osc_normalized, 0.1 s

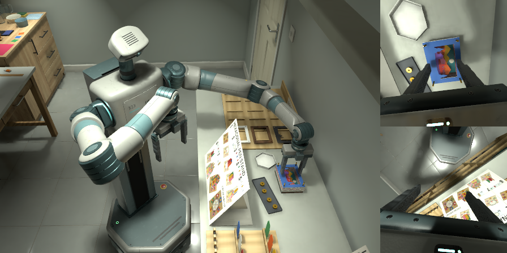R 359 -45 336, 0 0 -100, 0 100 0, 128. L 693 408 80, 0 0 -100, 70 72 0, 74. Base. Camera 1036 -586 1227, -54 52 -67, 71 71 -3

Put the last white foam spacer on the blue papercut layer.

[0.000, 0.000, 0.000, 0.000, 0.000, 0.000, -1.00, -0.136, 0.034, 0.015, 0.000, 0.000, 0.000, 0.33, 0.000, 0.000, 0.000]
